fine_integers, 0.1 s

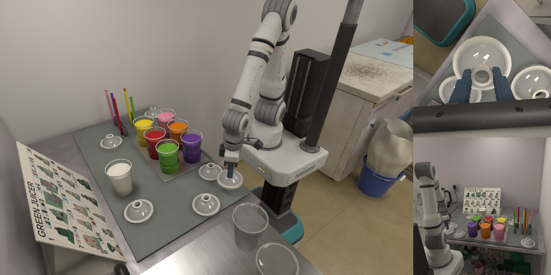R 356 126 92, 0 0 -100, 67 74 0, 30. Base. Camera 803 656 757, -43 -68 -59, -84 54 1
35576,12637,9231,11227,29306,27,3012,0,0,0

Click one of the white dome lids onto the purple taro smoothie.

36274,9384,13479,11239,29307,21,2771,-3,0,0
